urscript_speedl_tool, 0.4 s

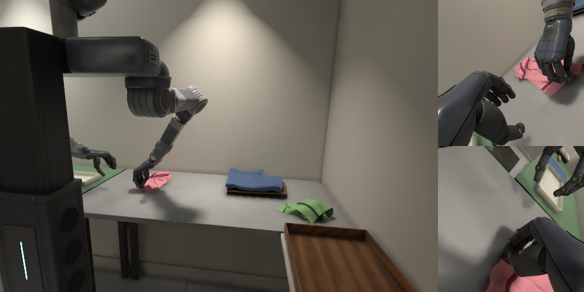R -373 452 1145, 0 100 5, -100 0 4, 0, tips 15 53 118, 21 57 124, 5 58 124, -13 54 121, -28 56 109. L -534 372 1143, 25 94 24, -51 34 -79, 45, tips 15 -17 124, 21 -77 125, 4 -77 125, -13 -78 122, -28 -80 109. Base. Camera 1259, 0 21 98, 100 -2 0

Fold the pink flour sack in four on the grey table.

speedl(in_tool([-0.001, -0.030, -0.092, -0.13, 0.06, 0.39]), a=5) # right
rq_move(255) # right
set_thumb([0.000, 0.000, 0.000]) # right
set_index([0.000, 0.000, 0.000]) # right
set_middle([0.000, 0.000, 0.000]) # right
set_ring([0.000, 0.000, 0.000]) # right
set_little([0.000, 0.000, 0.000]) # right
speedl(in_tool([0.000, 0.000, 0.000, 0.00, 0.00, 0.00]), a=5) # left
rq_move(136) # left
set_thumb([0.000, 0.000, 0.000]) # left
set_index([0.000, 0.000, 0.000]) # left
set_middle([0.000, 0.000, 0.000]) # left
set_ring([0.000, 0.000, 0.000]) # left
set_little([0.000, 0.000, 0.000]) # left
set_base([0.000, 0.000, 0.000])
